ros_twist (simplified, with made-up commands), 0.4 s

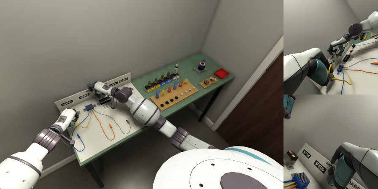R 952 -15 923, 59 36 -72, 61 37 70, 9, tips 24 38 134, 26 79 135, 9 54 93. L 787 159 949, 39 -25 -88, -67 58 -46, 0, tips 20 -46 153, 26 -70 155, 9 -56 78. Base. Camera 180 145 1769, 52 -39 -76, -55 -83 5

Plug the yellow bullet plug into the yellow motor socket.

right_twist: {linear: {x: 0.000, y: 0.000, z: 0.000}, angular: {x: 0.00, y: 0.00, z: 0.00}}
right_gripper: {position: 0.009}
right_thumb: {thumb_x: 0.000, thumb_y: 0.000, thumb_z: 0.000}
right_index: {index_x: 0.000, index_y: 0.000, index_z: 0.000}
right_middle: {middle_x: 0.000, middle_y: 0.000, middle_z: 0.000}
left_twist: {linear: {x: 0.080, y: 0.015, z: 0.009}, angular: {x: -0.32, y: 0.43, z: 0.44}}
left_gripper: {position: 0.000}
left_thumb: {thumb_x: 0.000, thumb_y: 0.000, thumb_z: 0.000}
left_index: {index_x: 0.000, index_y: 0.000, index_z: 0.000}
left_middle: {middle_x: 0.000, middle_y: 0.000, middle_z: 0.000}
cmd_vel: {linear: {x: 0.000, y: 0.000}, angular: {z: 0.000}}
